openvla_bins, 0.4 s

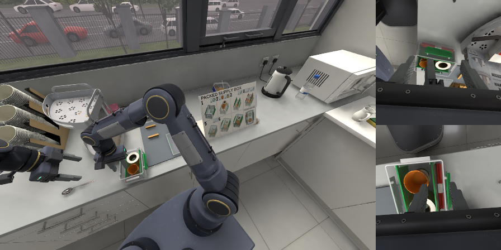R -324 203 602, 5 77 64, -95 23 -21, 38. L -450 176 512, 37 45 81, -48 -66 58, 80. Base. Head -35 49. Camera 696, 0 -66 -75

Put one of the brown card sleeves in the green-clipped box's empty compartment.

176 83 135 188 141 161 88 128 128 128 128 128 128 185 128 128 128 128 128
